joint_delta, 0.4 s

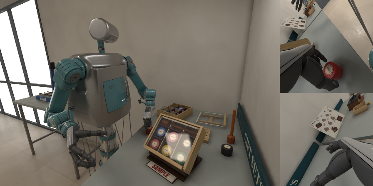R joints -34 3 34 142 32 -36 88, 349 -387 208, 90 41 -17, 35 -90 -27, 96, tips 15 -12 123, 21 106 124, 4 106 125. L joints 15 30 -45 124 39 -73 -23, 311 66 42, 9 7 -99, -23 97 5, 43, tips 15 -7 124, 15 -87 126, 6 -43 74. Torso joints 402. Base. Camera 694 -676 499, -49 83 -26, 87 50 -5

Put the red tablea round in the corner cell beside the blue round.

L500500500500500500500491t500494500i500506500m500500499
